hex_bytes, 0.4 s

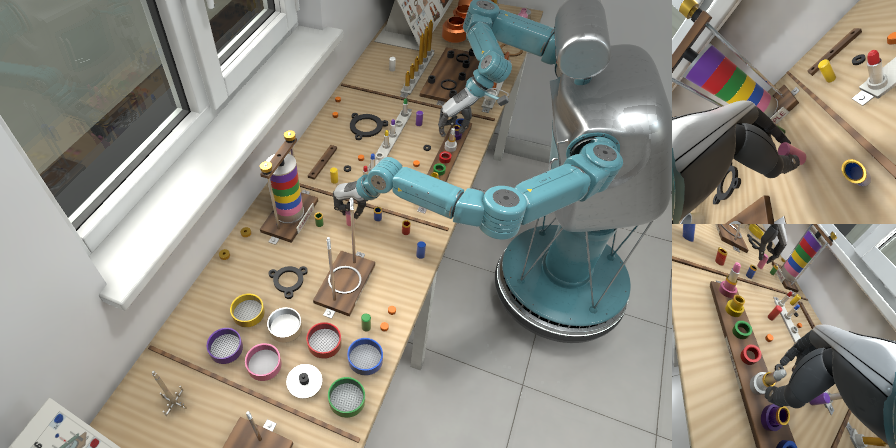R 290 1095 1272, 0 100 0, -98 0 -17, 25, tips 14 19 124, 15 75 126, 6 43 74. L -23 1121 983, 0 100 0, 92 0 -39, 7, tips 15 -30 124, 15 -61 125, 7 -43 71. Base. Camera 1177, -4 76 64, 100 5 0

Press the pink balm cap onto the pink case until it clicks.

6CB9C763A800800800BC7800800800800800800800800800A50A3F5797EC7FB9E2FFF80B7F17FA8008008008017FE7D2800800800
